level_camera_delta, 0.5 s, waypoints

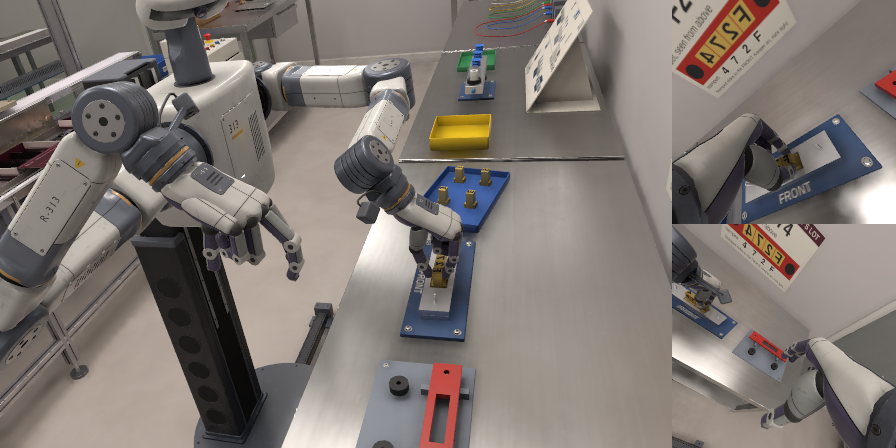R -152 363 549, 0 100 0, 96 0 -27, 90, tips 15 -7 124, 24 97 126, 6 100 125, -10 40 66, -21 39 60. L 95 557 756, 2 100 2, -98 2 21, 7, tips 15 -28 124, 16 -55 126, 7 -45 63, -10 -42 56, -22 -42 51. Base. Camera 612, -7 51 86, 99 14 0

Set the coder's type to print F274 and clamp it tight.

R586568473500500500471t500516500i500486500m500484500r500500500l500500500 L502471507500500500520t500510500i499481500m500502506r500502505l501503504 B500500500
